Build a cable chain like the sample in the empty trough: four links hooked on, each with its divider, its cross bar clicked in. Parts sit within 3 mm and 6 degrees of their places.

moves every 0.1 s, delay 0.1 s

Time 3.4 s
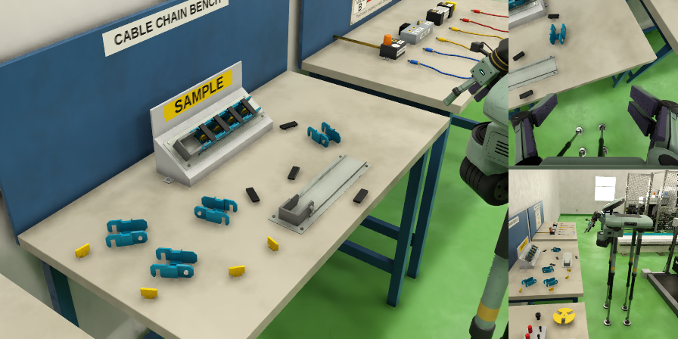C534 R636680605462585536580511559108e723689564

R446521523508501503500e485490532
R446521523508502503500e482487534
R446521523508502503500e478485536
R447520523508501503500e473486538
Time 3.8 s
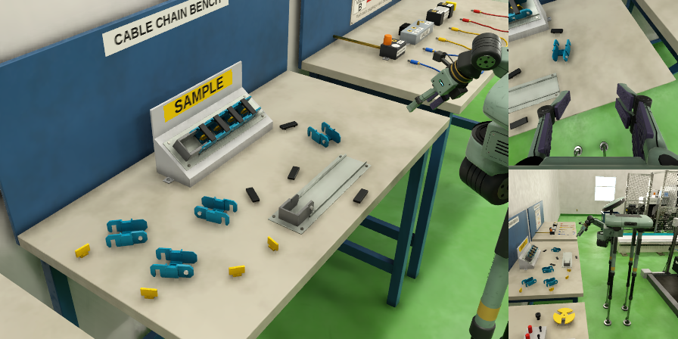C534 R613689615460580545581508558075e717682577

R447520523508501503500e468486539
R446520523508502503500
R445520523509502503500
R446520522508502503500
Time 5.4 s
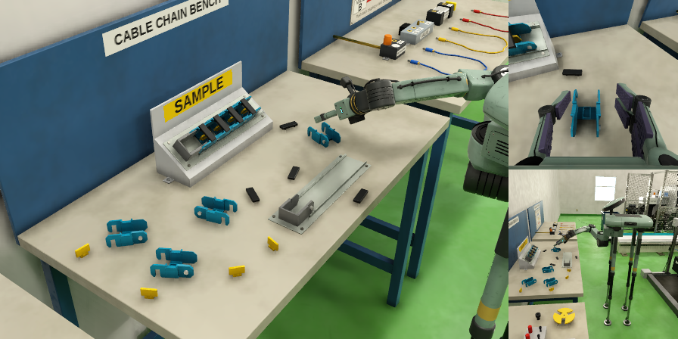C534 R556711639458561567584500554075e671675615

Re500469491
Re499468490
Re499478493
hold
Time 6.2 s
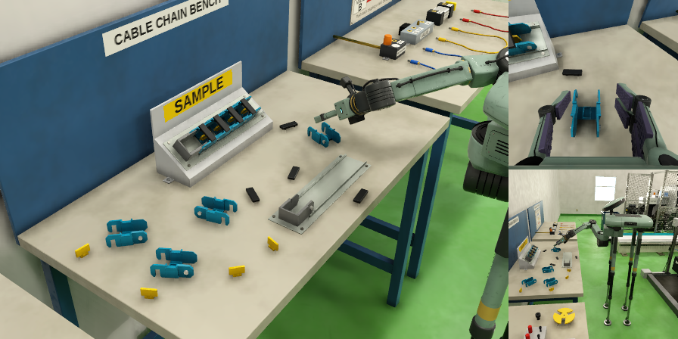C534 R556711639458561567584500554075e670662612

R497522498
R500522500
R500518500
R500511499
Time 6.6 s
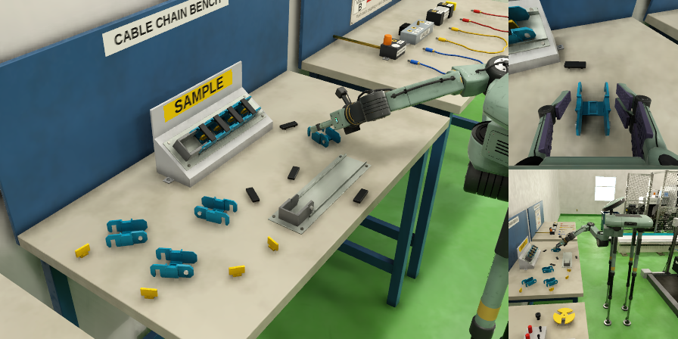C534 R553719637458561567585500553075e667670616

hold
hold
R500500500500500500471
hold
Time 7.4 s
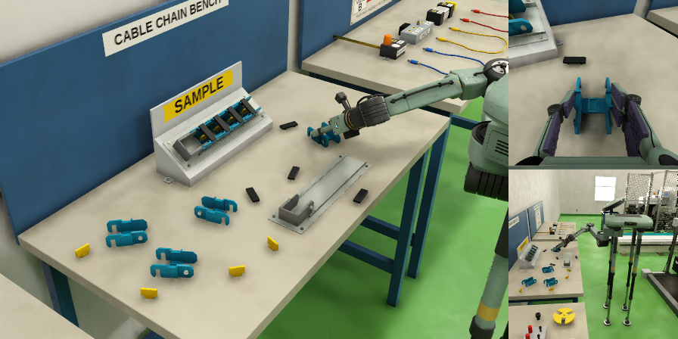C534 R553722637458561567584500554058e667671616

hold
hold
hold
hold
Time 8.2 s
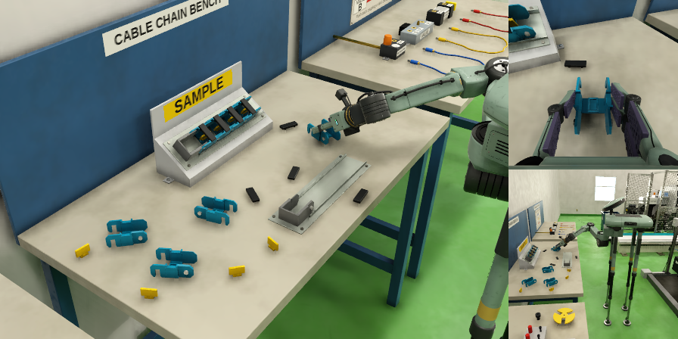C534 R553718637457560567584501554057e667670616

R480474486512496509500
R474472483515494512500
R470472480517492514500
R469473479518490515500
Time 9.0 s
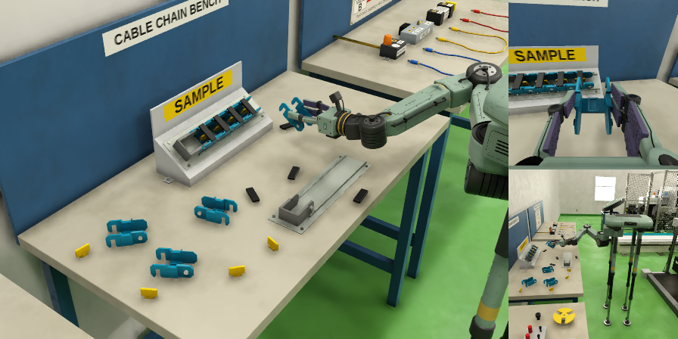C534 R532698622426509567567501574057e657676620

R489500476512479508500
R494502475511478507500
R498502473509476504500
R500502472508475500500
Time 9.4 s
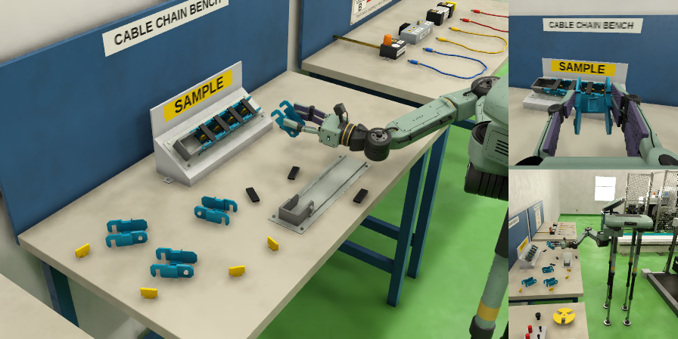C534 R527698611410489541542493590057e663685619

R503501471507474497500
R504501471506474495500
R505500470505475491500
R506500469505476489500
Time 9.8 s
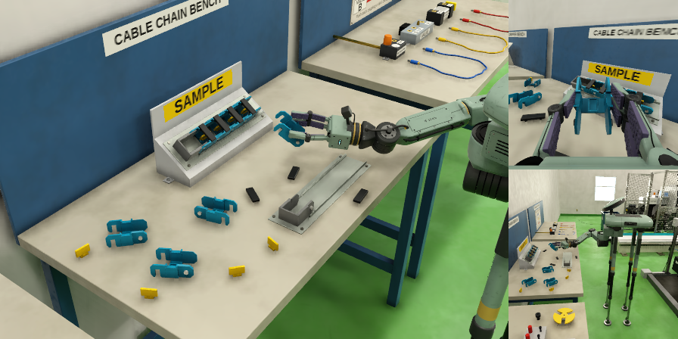C534 R528698598400492504506482598057e676690615

R506499468505476487500
R506500468504477485500
R506500467504478483500
R506501465504478482500
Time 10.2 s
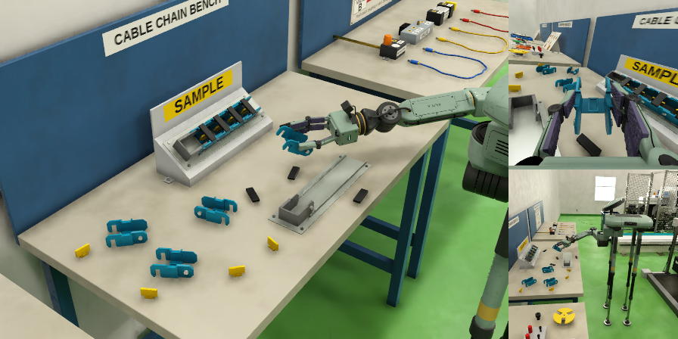C534 R531698584405513470468478592057e679686613

R506504464505479481500
R506508464505480480500
R505511465505482481500
R504514467505484482500
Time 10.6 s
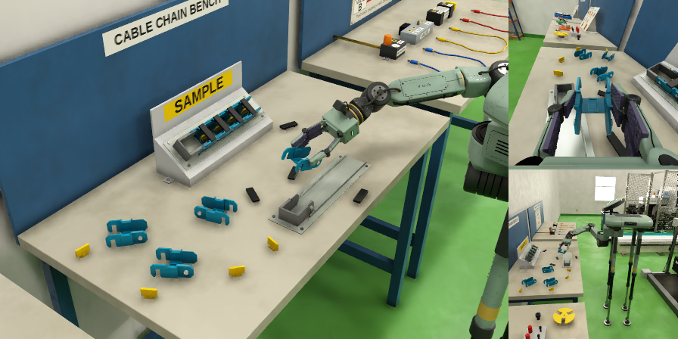C534 R533700568426541446437486576057e669672615

R504515470504486484500
R504514474504488486500
R503515482503491490500
R502516491502495494500
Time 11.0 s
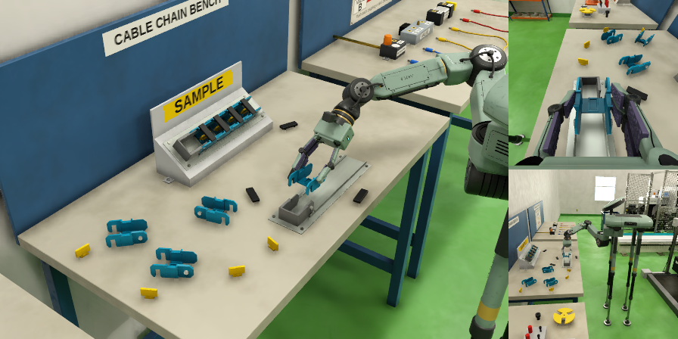C534 R535707556450559437421498561057e654662617

R501511498
hold
hold
hold
hold
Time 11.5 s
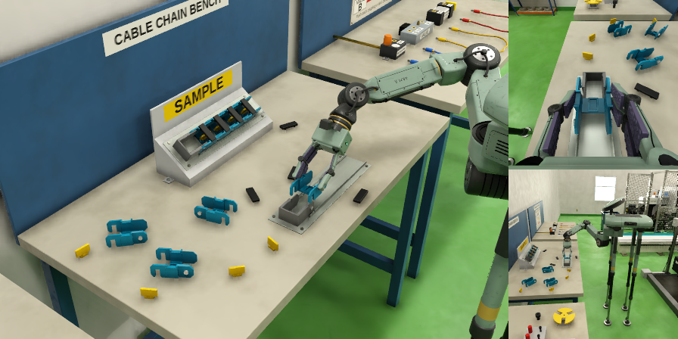C534 R535710555453561436419500559057e651661617

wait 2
R500501503500499500500
R500502505
R500503504
R500506502
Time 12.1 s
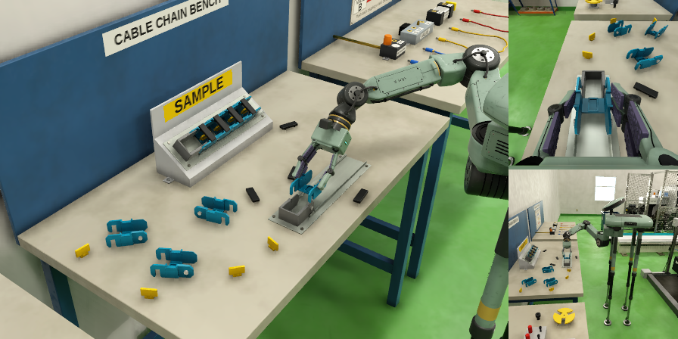C534 R535711556454561436419500558057e651662617

R500510500
R500514500
R500517500
R500515500
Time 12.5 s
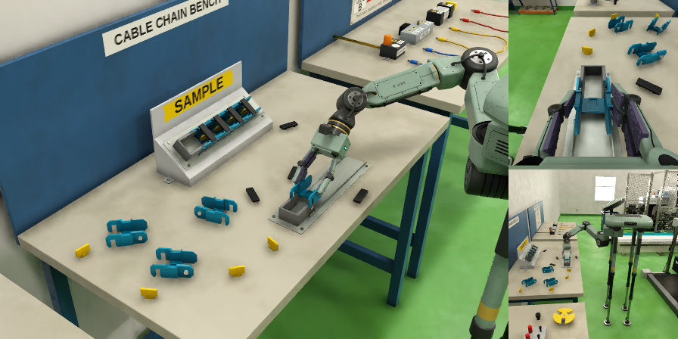C534 R535716556454561435419500558057e650664618

R500513500
R500510500
R500506500
hold
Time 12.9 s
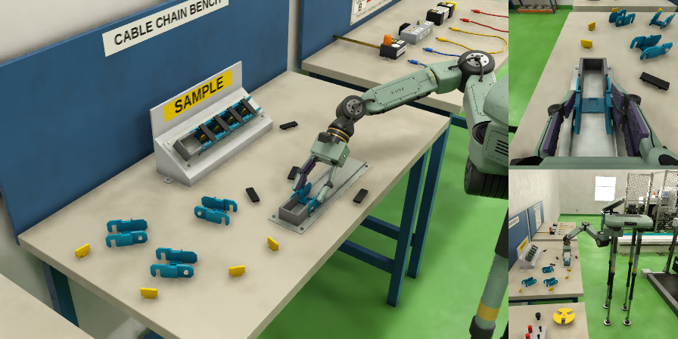C534 R535721556454561435419500558057e649667619

hold
R500501500500500500513
hold
hold
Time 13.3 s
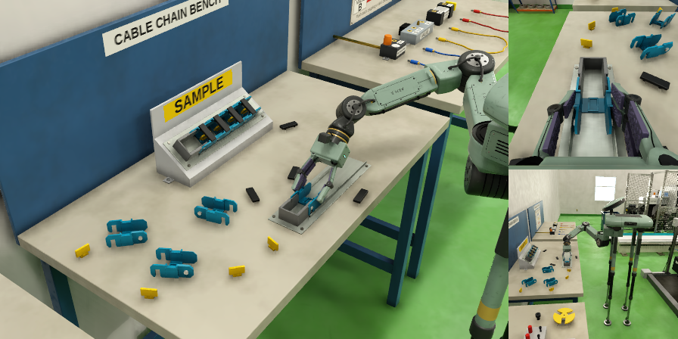C534 R535721556454561436419500558061e649667619

hold
hold
hold
R500494500
R499484500
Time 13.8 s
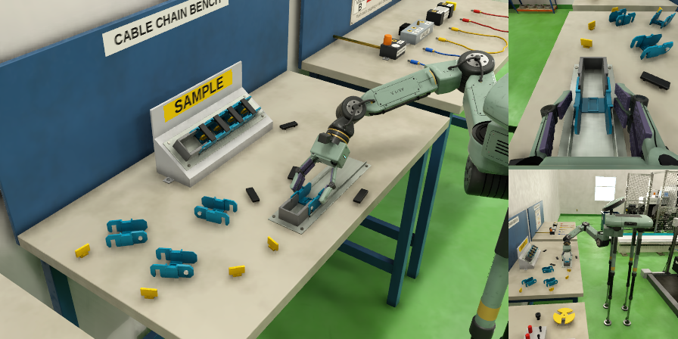C534 R535721556454561436419500558071e649667619

R492477494500503500504
R480478484500508500500
R467484474501512499500e470472492
R456488465501517499500e455466487
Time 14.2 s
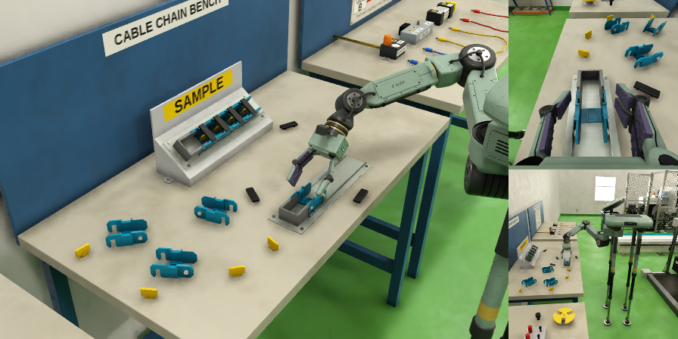C534 R531713553450561438422500563075e647660617

R455491464500517500500e452458478
R465495470500514500500e460459474
R472498477500512500500e467475480
R475499479500511500500e468490488
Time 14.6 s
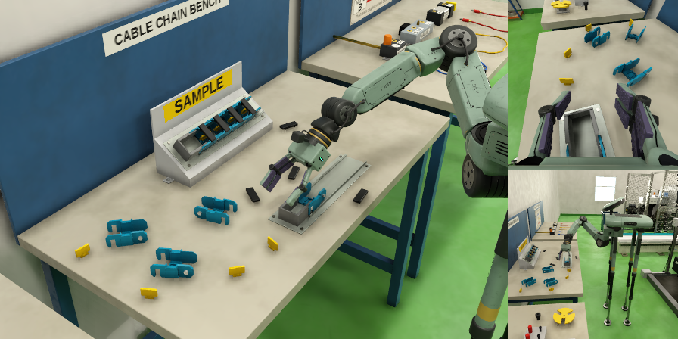C534 R514710539439563451438501578075e628644609

R473499478501511500500e465497490
R469499476501512500500e460501489
R466499474500513500500e454511490
R462499472500515500500e446528493
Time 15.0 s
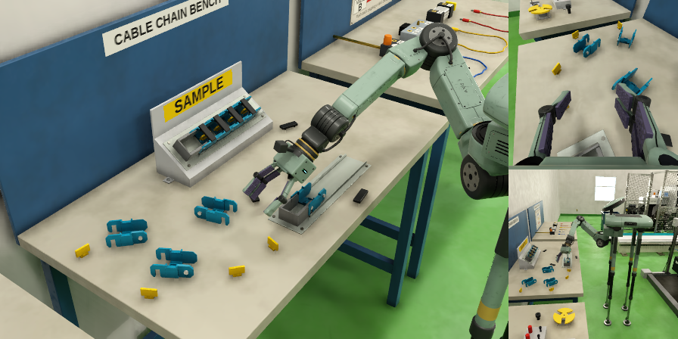C534 R502709529433564462452501587075e612643604

R455498465501518501500e431545487
R449498461501520500500e423551474
R448499459500521500500e426537455
R451501461500521499500e438516442
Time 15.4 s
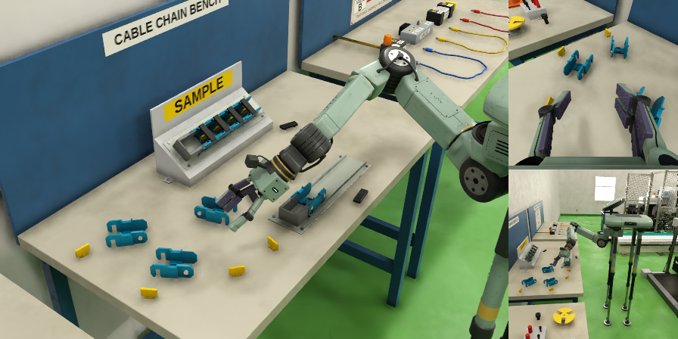C534 R483708515426564480474501597075e584659597

R453500461501520500500
R460500467501517500500
R471500476500513500500
R482500486500508500500
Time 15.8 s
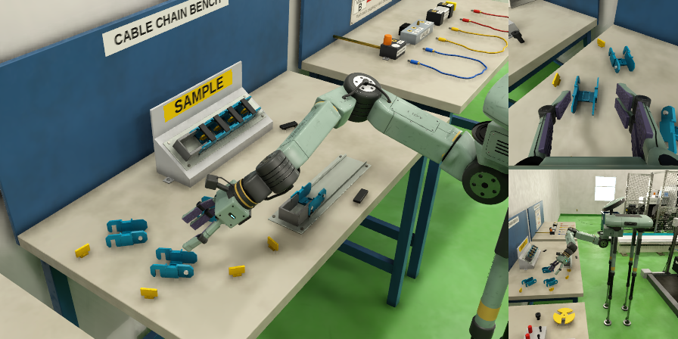C534 R463708498424565501501501600075e562664572

hold
hold
R500501501
hold
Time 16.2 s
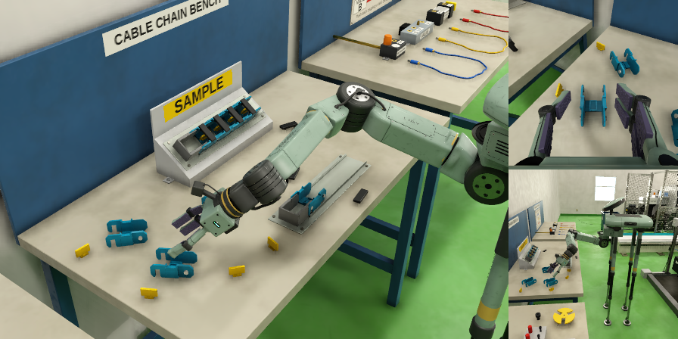C534 R459708495425565506508501600075e558664564

hold
hold
hold
R496510501
R493519501
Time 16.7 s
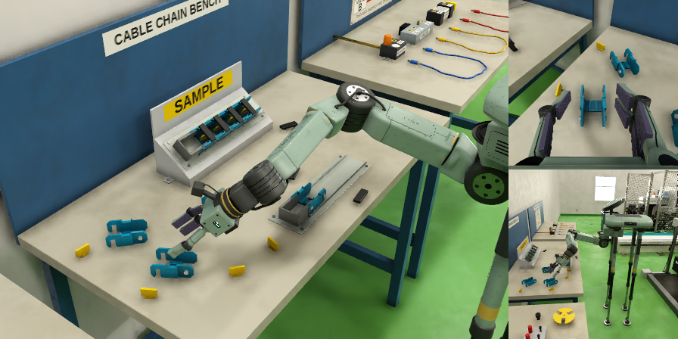C534 R459708495425565506508501600075e558665564

R492524500
R494523500
R496520500
R497515500
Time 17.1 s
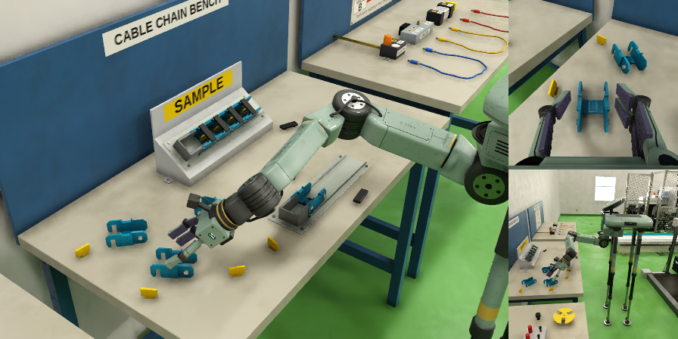C534 R456718495425565506508501600075e556670563

R498509499
hold
hold
R501500501500501500471
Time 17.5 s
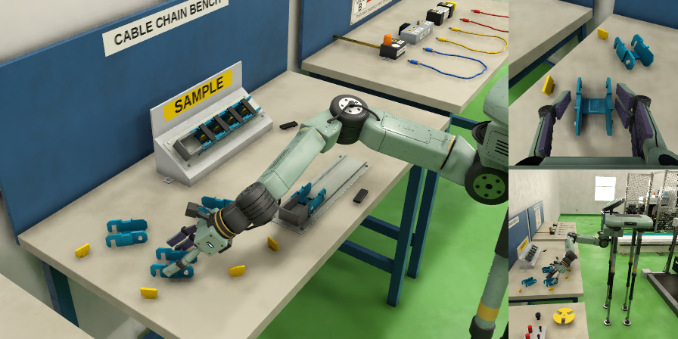C534 R455722495425565506508501600075e555672563

hold
R500500500
hold
hold
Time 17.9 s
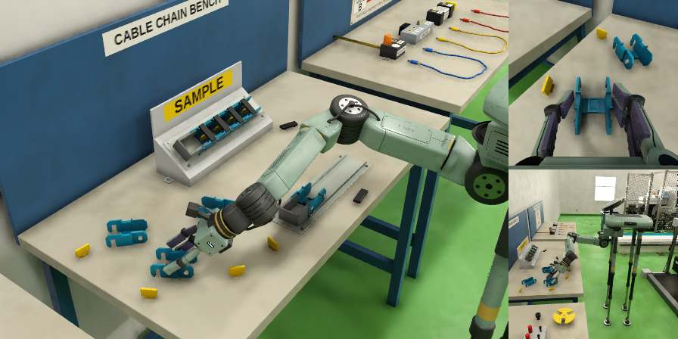C534 R455722495425565507509501600060e555672563

hold
hold
hold
hold
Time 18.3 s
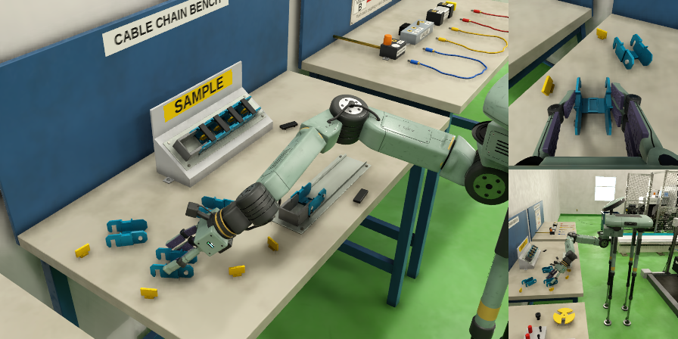C534 R455722495425565507509501600058e555672563

hold
R501487501500499500500
R503474503
R514468511500495500500
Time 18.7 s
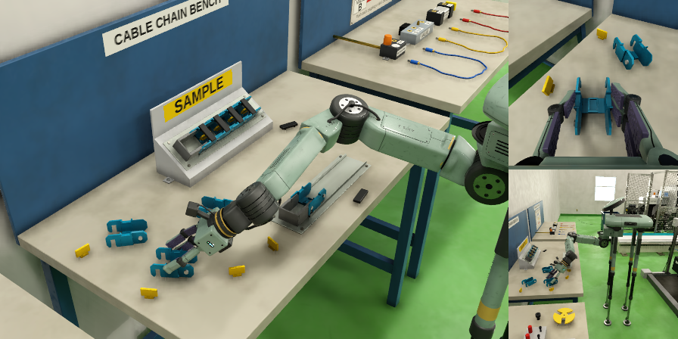C534 R455720495424565506509501600058e556671563

R526471521500491500500e524478537
R537477533500488500500
R545484539500485500500
R549492542500483500500
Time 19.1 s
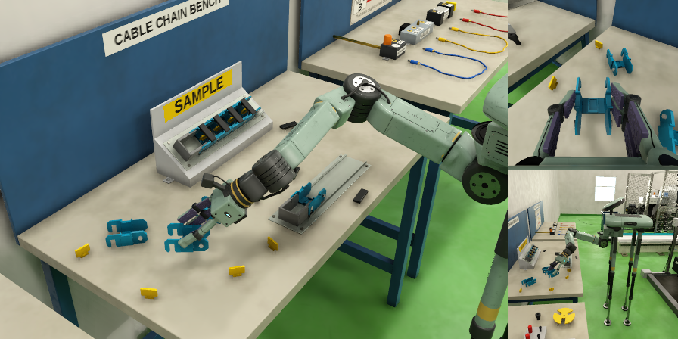C534 R465708503424565498497500600058e565663578

R551497543500482499500
R550500541500483499500
R551500542500483499500
R551500542500482499500
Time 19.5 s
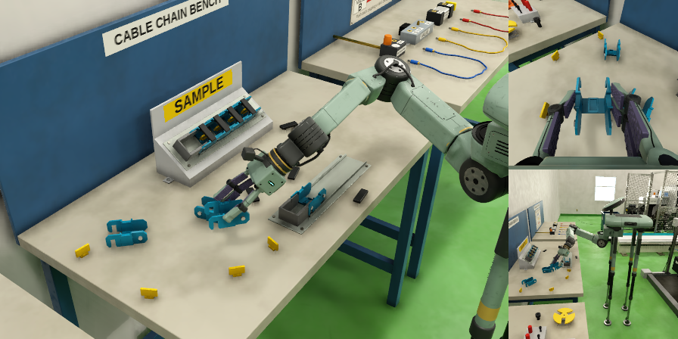C534 R487705522427565479472500596057e590663604

R552500543500482499500
R551501543500482499500
R551501542499482500500
R551501542499482500500
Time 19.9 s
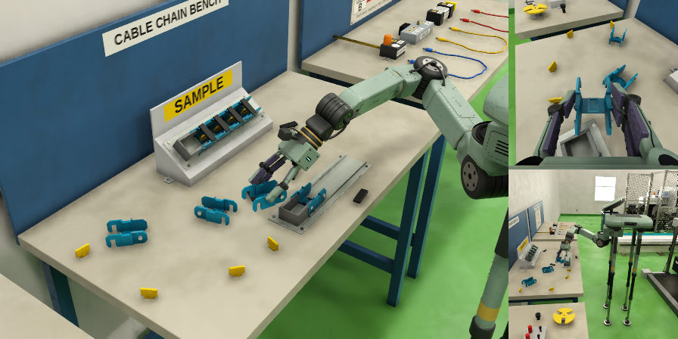C534 R509705540435565462449500586057e620672619

R551501542500482499500
R549501540500483499500
R544503536500485499500
R537505530500487499500
